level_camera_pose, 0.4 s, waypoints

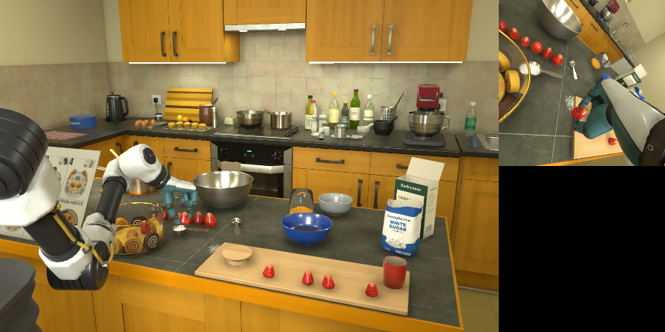R -184 440 1118, 18 98 -1, 64 -10 76, 14, tips 15 25 124, 15 63 125, 7 45 63, -10 42 56, -22 41 51. Base. Camera 557, 0 25 97, 100 1 0
R454610529518598499564490576014t500500500i500500500m500500500r500500500l500500500 B500500500

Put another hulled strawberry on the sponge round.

R419605549522597506542485590001t501509498i501492498
